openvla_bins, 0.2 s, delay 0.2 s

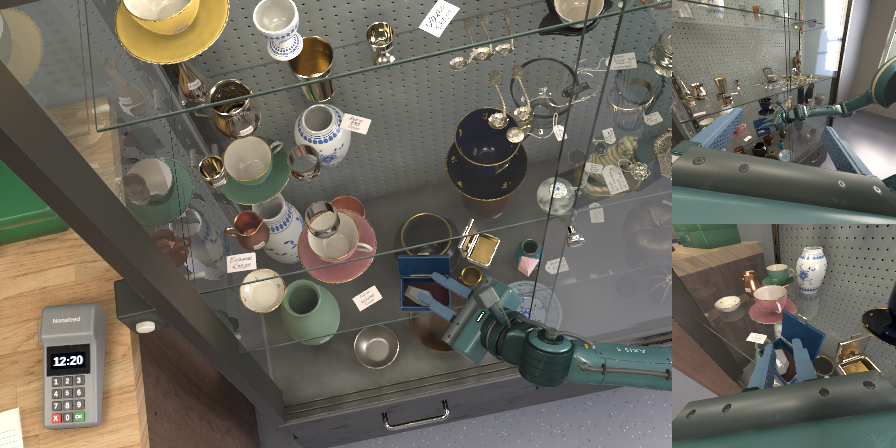R 142 96 1391, -63 -38 67, 58 -81 8, 24. L 19 381 1019, 49 -80 34, 86 51 -3, 110. Camera 1389, -13 -38 -92

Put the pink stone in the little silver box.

135 125 126 133 135 151 82 128 128 128 128 128 128 255
